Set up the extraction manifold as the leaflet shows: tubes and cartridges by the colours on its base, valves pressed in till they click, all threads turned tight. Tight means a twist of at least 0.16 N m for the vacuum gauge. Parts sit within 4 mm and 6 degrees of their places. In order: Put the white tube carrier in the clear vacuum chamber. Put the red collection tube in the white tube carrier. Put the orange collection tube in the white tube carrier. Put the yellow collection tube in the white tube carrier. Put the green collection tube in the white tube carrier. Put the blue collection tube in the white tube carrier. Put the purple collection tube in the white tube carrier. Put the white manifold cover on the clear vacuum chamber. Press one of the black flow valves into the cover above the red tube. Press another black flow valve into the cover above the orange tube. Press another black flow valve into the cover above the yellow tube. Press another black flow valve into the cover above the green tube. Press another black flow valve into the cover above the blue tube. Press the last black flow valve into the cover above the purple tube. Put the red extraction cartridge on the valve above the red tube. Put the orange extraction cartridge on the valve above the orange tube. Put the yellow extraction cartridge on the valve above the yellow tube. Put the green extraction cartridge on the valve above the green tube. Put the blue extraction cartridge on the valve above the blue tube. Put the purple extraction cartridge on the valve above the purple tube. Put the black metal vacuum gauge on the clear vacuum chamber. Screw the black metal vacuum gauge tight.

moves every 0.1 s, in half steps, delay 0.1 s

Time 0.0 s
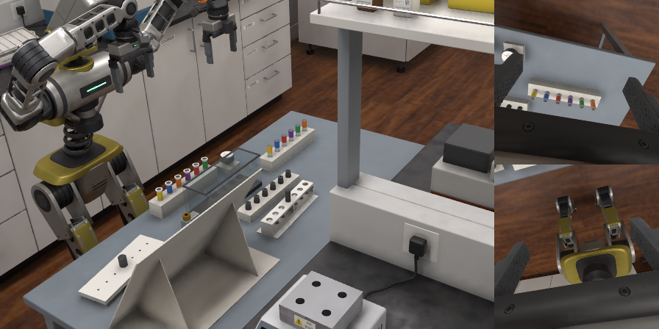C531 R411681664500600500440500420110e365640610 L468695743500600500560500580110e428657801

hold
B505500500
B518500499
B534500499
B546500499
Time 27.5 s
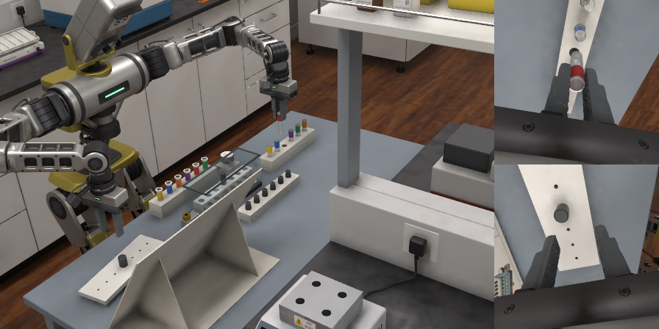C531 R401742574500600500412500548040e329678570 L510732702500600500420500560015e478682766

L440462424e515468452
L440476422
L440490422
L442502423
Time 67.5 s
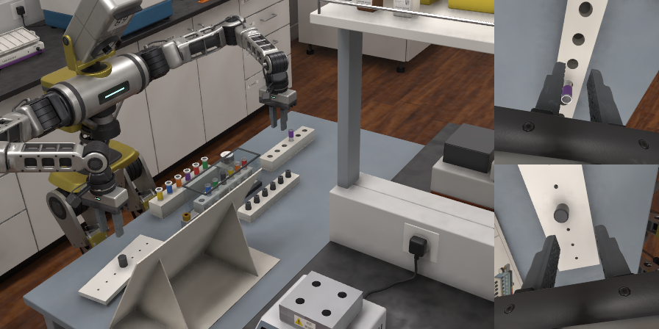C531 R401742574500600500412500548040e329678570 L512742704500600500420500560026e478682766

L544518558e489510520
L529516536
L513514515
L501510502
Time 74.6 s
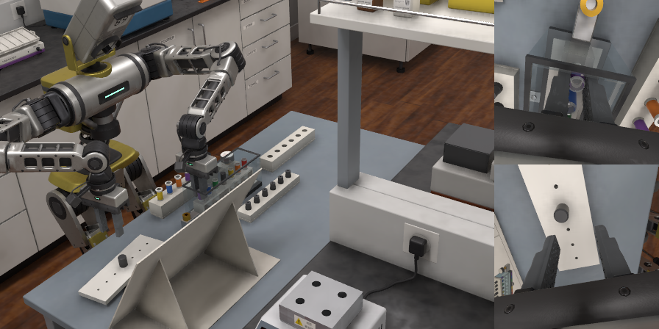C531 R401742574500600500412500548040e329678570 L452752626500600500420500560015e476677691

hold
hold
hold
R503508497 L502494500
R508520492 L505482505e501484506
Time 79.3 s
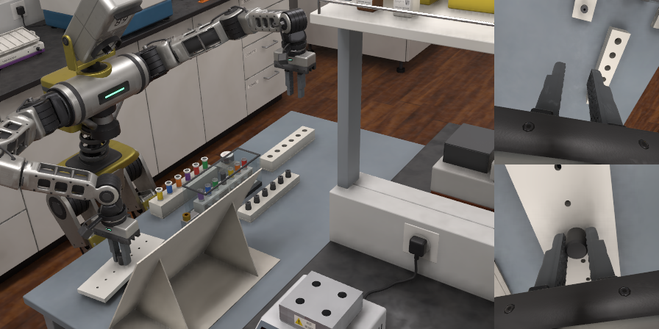C531 R405761570500600500412500548021e337682568 L523700671500600500420500560026e483663729

R520408521500502500500
R530410536 L500500502
R547424554500502500500
R559440570500504500500
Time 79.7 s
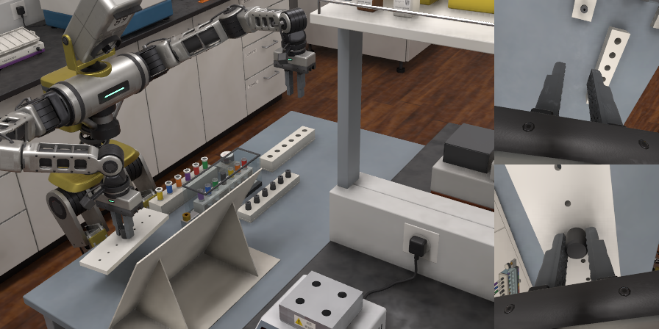C531 R411741578500600500413500549021e341674569 L523700671500600500420500560026e482662729

R567454580500504500500
R570462585500504500500e587460517
R570468585500504500500e589462523
R570472585500504498500e592468530
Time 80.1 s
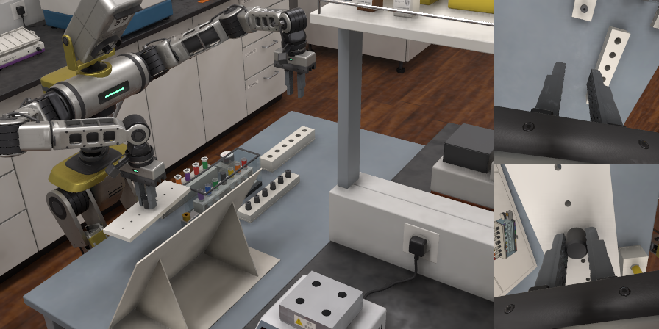C531 R424733593499600500415499552021e354668571 L523700671500600500420500560026e482662729

R570478585500504498500
R572484585500504498500
R572490585500504500500
R570496585500504500500
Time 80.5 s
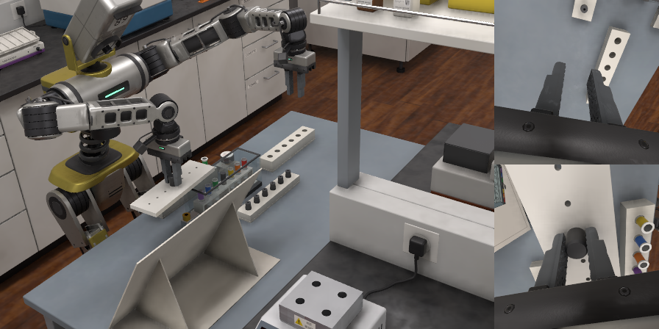C531 R439729612500600500416500555021e374663578 L523700671500600500420500560026e482662729

R570498585500504498500e583494557
R570500585500504498500e579496564
R570502585500504500500e578504570
R570506585500504500500e575512573 L500500500
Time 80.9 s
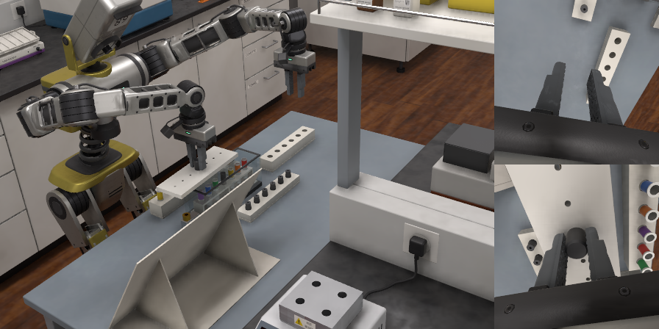C531 R456730632499600500418499558021e397663594 L523700672500600500420500560026e482662729

R562508575500504498500e562514568
R548510557500504498500
R531510534
R513510513
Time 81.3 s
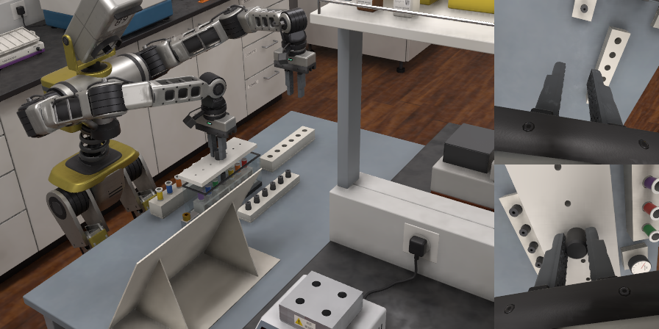C531 R466732645499600500420499560021e406665605 L523700672500600500420500560026e482662729

R502508500
R499504498
hold
hold
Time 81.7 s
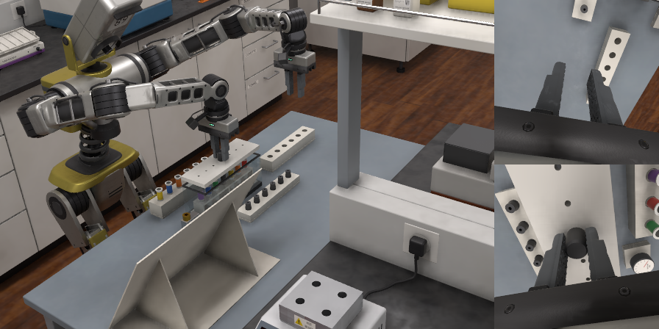C531 R467734645500600500420500560021e408667607 L523700671500600500420500560026e482662729

hold
R500498500
R500502500500502500500
R500508500
R500512500
R500514500
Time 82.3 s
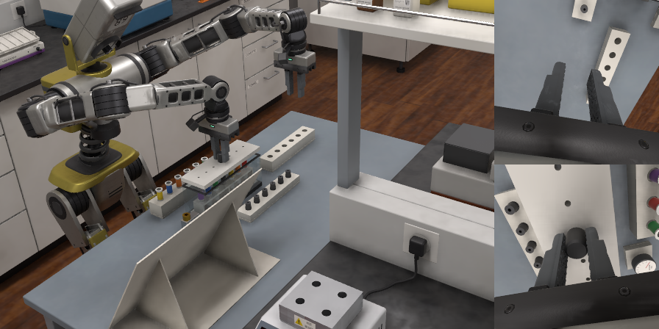C531 R467735645500600500421500561021e408667607 L523700671500600500420500560026e482662729

R500516500
R500514500
R500510500
hold
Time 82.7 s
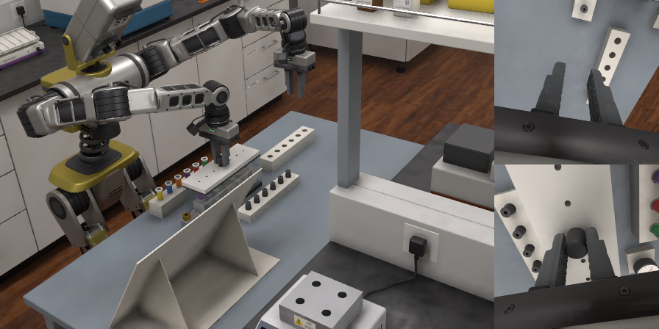C531 R467738645500600500420500561021e408669606 L523700671500600500420500560026e482662729

hold
R500502500500500500513
hold
hold
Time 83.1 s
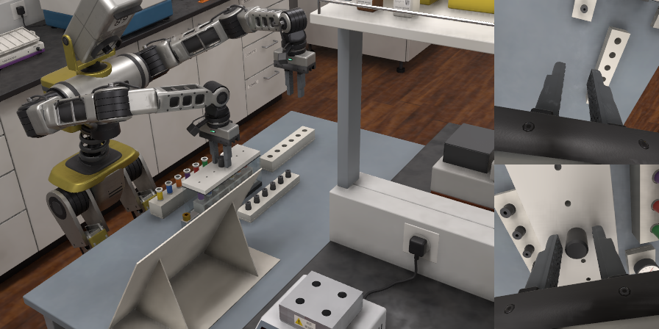C531 R467739645500600500420500561034e409669606 L523700671500600500420500560026e482662729

hold
R498500500
R494496492
R487492485 L499502498
R472488471 L494508490
R459488455 L484518480
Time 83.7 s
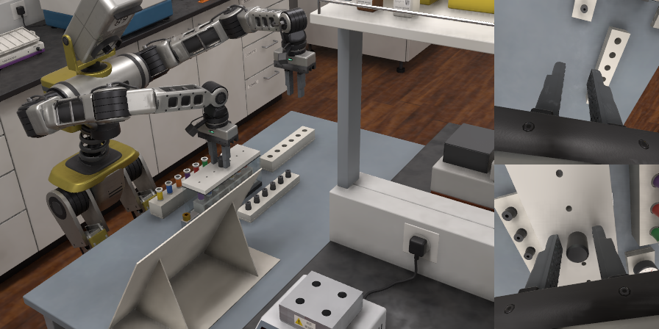C531 R466738644500600500420500561034e407668605 L523700671500600500420500560026e482662729

R443490437 L470532462
R431494426 L457542447
R425498418e422482432 L449554438
R421500415 L445562436
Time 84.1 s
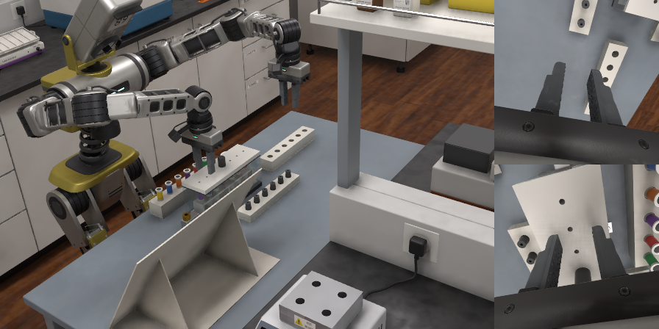C531 R455736632500600500420500561034e396665592 L517707664500600500420500560026e483664727

R421502415 L447572436
R423506416500500500540 L448576434
R423508416500500502540 L448578434
R421508415500500502537 L447578436
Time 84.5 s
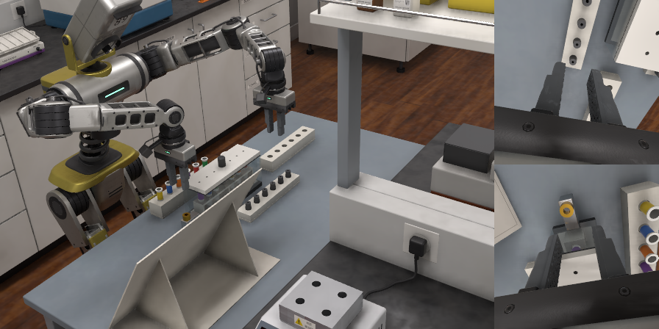C531 R438737613500600500420500561043e377664579 L505721650500600500420500560026e484669719

R421508417e401512468 L447578436e493526445
R423510416e399514476 L448576434e488526439
R423510416e399522482 L448572434
R421510415e400528488 L449570438
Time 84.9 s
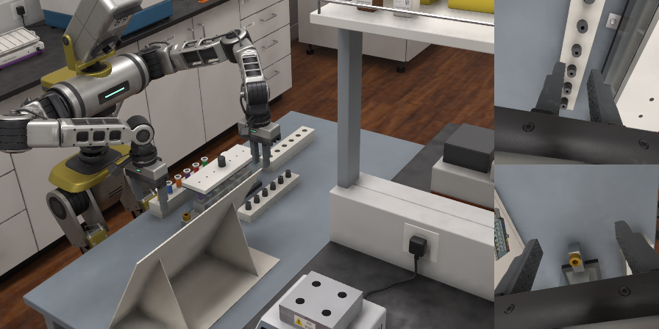C531 R421738595500600500420500561080e355667571 L494738636500600500420500560026e482675707

R421510417 L457562449
R423510418 L470552464
R425510418 L486536480
R428510421 L495524495
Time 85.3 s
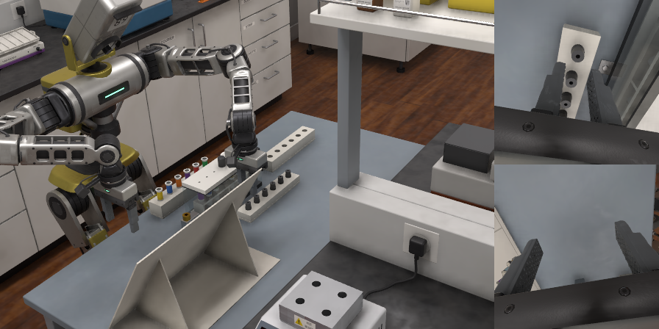C531 R403741575500600501420500561080e329677570 L485753624500600500420500560026e479683694

R438508432 L500512500
R451506447
R468504463
R480502479
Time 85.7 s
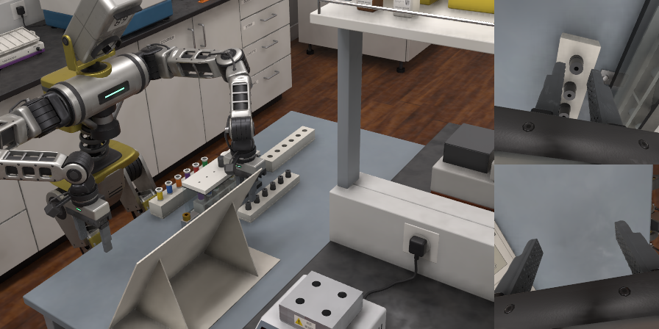C531 R391742563500600501420500561080e320682572 L484755624500600500420500560026e479684694

R490502489
hold
hold
hold
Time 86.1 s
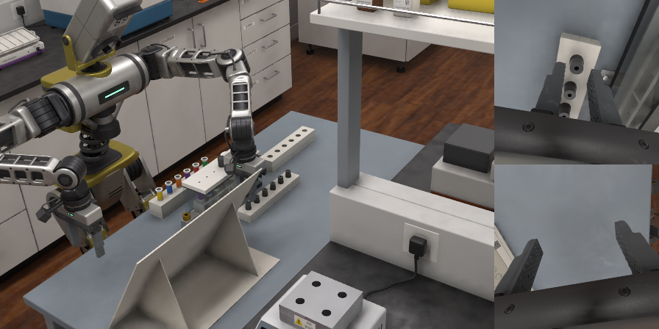C531 R388743560500600500420500561080e318683573 L484755624500600500420500560026e479684694

L500514500
L500530500
L500534500
L500526500
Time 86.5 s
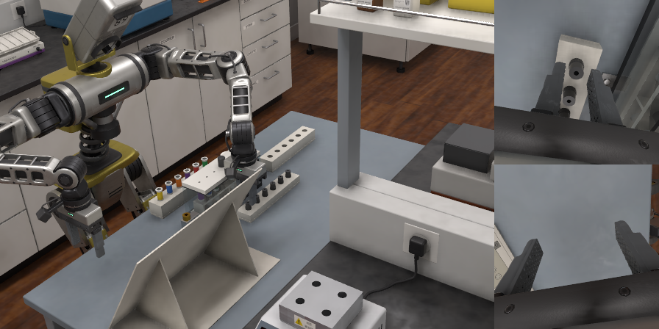C531 R389743560500600500420500561080e318683573 L485760624500600500420500560026e479686694

L500514500
hold
hold
L500500500500500500481
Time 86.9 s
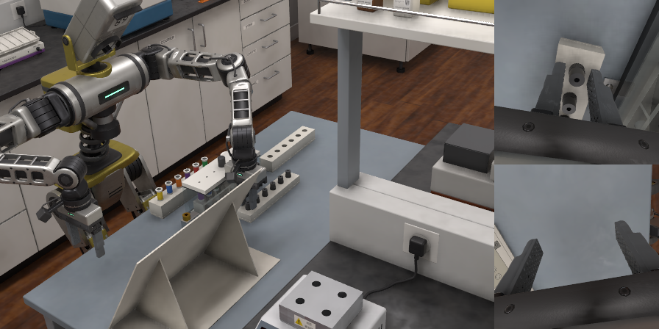C531 R389743560500600500420500561080e318683573 L485761624500600500420500560026e479687694

hold
hold
hold
L500498500
L500484500
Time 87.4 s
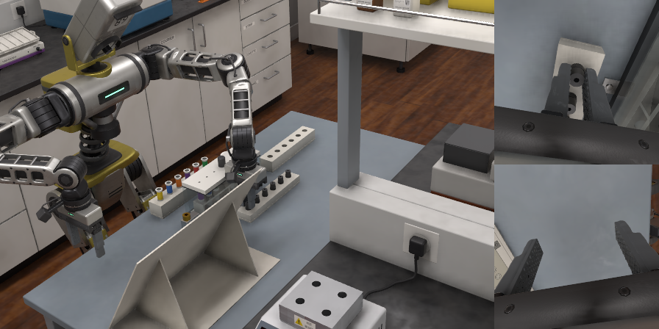C531 R389743560500600500420500561080e318683573 L485761624500600500420500560015e479687694

L500464500
L500436500
L499414504
L499402520
